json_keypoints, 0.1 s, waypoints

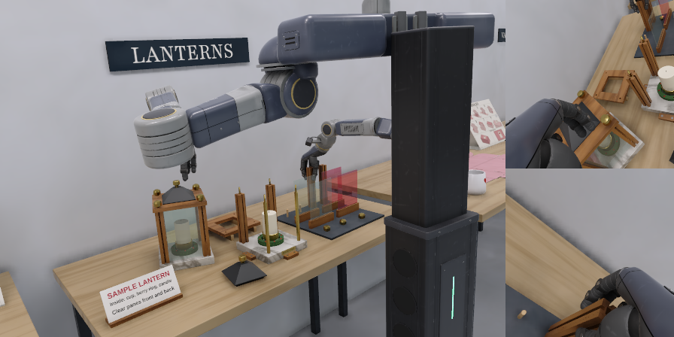R 666 -270 142, 0 0 -100, 99 14 0, 19, tips 15 33 125, 23 68 126, 3 67 124, -10 40 66, -21 39 59. L 412 340 325, 0 -1 -100, -85 52 0, 62, tips 15 -8 125, 24 -85 125, 6 -85 126, -10 -40 66, -21 -39 60. Base. Camera -669 716 591, 86 -46 -23, -49 -87 -8
{"right": {"points": [666.4, -270.3, 261.9, 646.4, -272.9, 141.9, 685.3, -267.2, 141.8], "thumb": [14.6, 32.9, 125.1], "index": [22.9, 67.6, 125.8], "middle": [3.1, 66.7, 124.2], "ring": [-9.7, 40.2, 66.4], "little": [-21.2, 39.1, 59.5]}, "left": {"points": [412.0, 341.1, 445.4, 376.5, 361.6, 325.3, 446.7, 318.7, 325.4], "thumb": [14.8, -7.9, 124.7], "index": [23.9, -85.1, 125.4], "middle": [6.1, -85.3, 125.5], "ring": [-9.8, -40.0, 66.1], "little": [-20.9, -39.3, 59.6]}, "base": [0.0, 0.0, 0.000]}

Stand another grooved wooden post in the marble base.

{"right": {"points": [666.0, -270.2, 281.9, 653.9, -271.8, 161.9, 677.8, -268.3, 161.9], "thumb": [13.7, 45.6, 121.2], "index": [22.5, 61.7, 124.6], "middle": [3.5, 60.2, 121.5], "ring": [-9.8, 40.0, 66.0], "little": [-21.5, 38.6, 59.3]}, "left": {"points": [410.5, 341.2, 445.9, 375.7, 362.1, 325.7, 445.4, 318.5, 326.1], "thumb": [14.9, -7.4, 124.7], "index": [23.9, -85.3, 125.4], "middle": [7.0, -85.2, 125.5], "ring": [-9.9, -39.9, 65.8], "little": [-21.3, -39.3, 58.9]}, "base": [0.2, -0.4, 0.000]}
